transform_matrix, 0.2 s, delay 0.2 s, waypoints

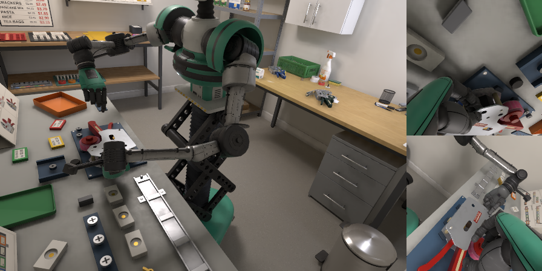R 417 -51 124, -1 -1 -100, -7 100 -1, 17, tips 15 24 125, 15 70 125, 6 43 74, -10 40 66, -21 39 60. L 462 149 48, -12 -99 -8, 8 -9 99, 0, tips 15 -43 124, 23 -53 125, 7 -54 126, -10 -41 57, -22 -41 52. Base. Camera 598 837 537, -52 -69 -51, -83 55 10
right matrix: -0.998 -0.070 -0.010 0.417 -0.070 0.997 -0.013 -0.051 0.011 -0.012 -1.000 0.124; gripper: 0.017; thumb: 0.015 0.024 0.125; index: 0.015 0.070 0.125; middle: 0.006 0.043 0.074; ring: -0.010 0.040 0.066; little: -0.021 0.039 0.060
left matrix: 0.990 0.078 -0.117 0.462 -0.110 -0.091 -0.990 0.149 -0.088 0.993 -0.081 0.048; gripper: 0.000; thumb: 0.015 -0.043 0.124; index: 0.023 -0.053 0.125; middle: 0.007 -0.054 0.126; ring: -0.010 -0.041 0.057; little: -0.022 -0.041 0.052
base: 0.000 0.000 0.000

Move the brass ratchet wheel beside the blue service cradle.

right matrix: -0.998 -0.070 -0.010 0.417 -0.070 0.997 -0.013 -0.052 0.011 -0.012 -1.000 0.124; gripper: 0.016; thumb: 0.015 0.025 0.124; index: 0.015 0.069 0.125; ring: -0.010 0.040 0.065
left matrix: 0.984 0.137 -0.115 0.461 -0.123 0.050 -0.991 0.148 -0.130 0.989 0.066 0.056; thumb: 0.022 -0.085 0.096; index: 0.019 -0.033 0.114; middle: 0.004 -0.031 0.111; ring: -0.010 -0.040 0.057; little: -0.022 -0.042 0.051
base: 0.001 0.000 0.000
